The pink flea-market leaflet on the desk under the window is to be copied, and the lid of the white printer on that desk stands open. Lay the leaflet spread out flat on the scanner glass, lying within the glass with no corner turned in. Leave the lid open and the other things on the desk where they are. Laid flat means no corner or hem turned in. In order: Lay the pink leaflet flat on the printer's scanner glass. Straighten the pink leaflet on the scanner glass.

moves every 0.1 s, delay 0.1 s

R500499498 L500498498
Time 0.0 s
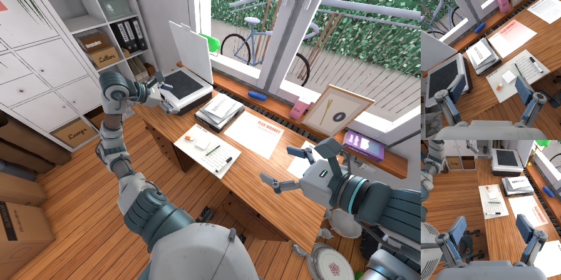C555 R540579294453557567576488564096e619605242 L461595373562562548532536413096e391630329

B499502495
B497506482
B493511466
B490516451
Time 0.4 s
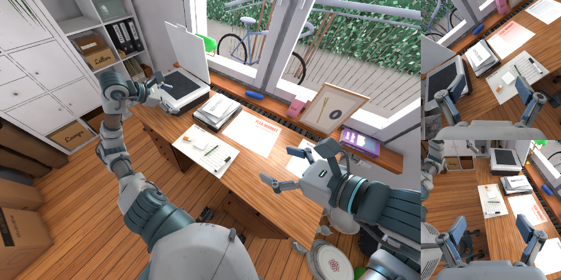C555 R540580294453557567576488564096e618605244 L461595373562562548532536413096e390630328

B489520441
B488523435
B488523434
B489520439
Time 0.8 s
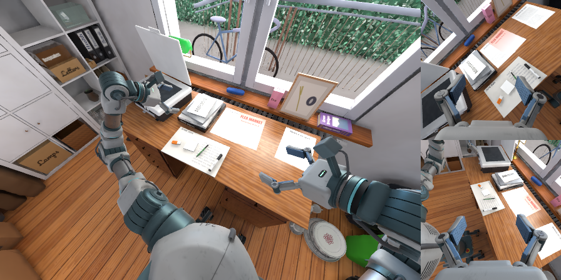C555 R539579294453557567576488564096e619605246 L461595373562562548532536413096e390630327

B491517448
L502498498 B493512461
B496506478
hold
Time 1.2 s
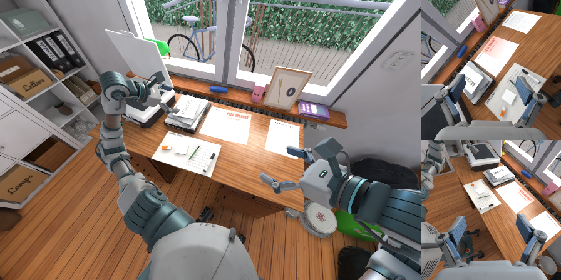C555 R540579293453558567576488564096e620605243 L462596373562562548532536412096e392629328

hold
hold
hold
hold
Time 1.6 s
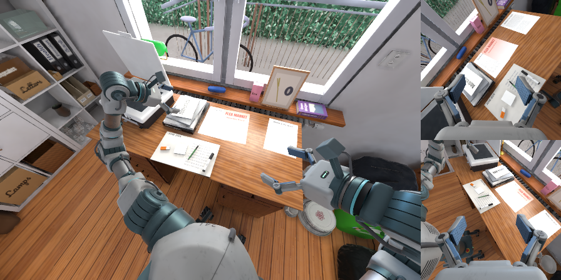C555 R540579293453557567576488564096e619605242 L461595372562562548532537413096e391629329

hold
hold
hold
hold
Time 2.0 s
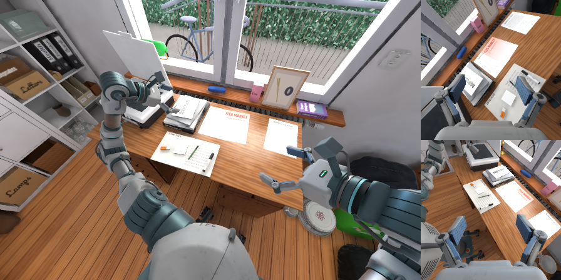C555 R540579294453558567576488564096e619605242 L461595373562562548532536412096e391630329

hold
L501498498
L504499497500502500500
L510500496500507499500
L516502494500512498500
L523503492500516496500
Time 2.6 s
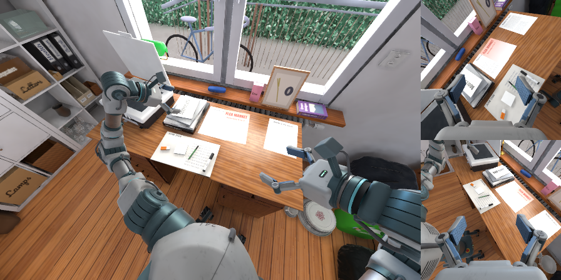C555 R540579294453558567576488564096e619605242 L463596372564562545528536411096e392630330

L530503489500520494500
L535502485499524492500
L539499482499527489500
L541495480500528485500e513509508
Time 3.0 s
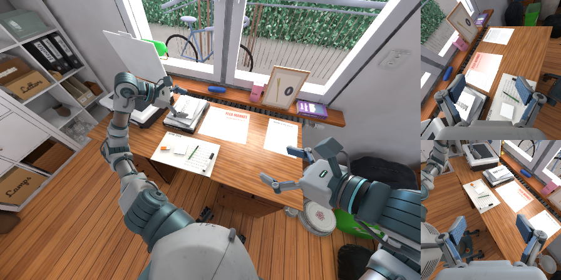C555 R540579294453558567576488564096e619605242 L476598368579556523504534406096e394632331

L542491479499529481500e513510508
L541485479498528476500e516511509
L540480483496525472500e519512510
L538475489494520469500e521511511
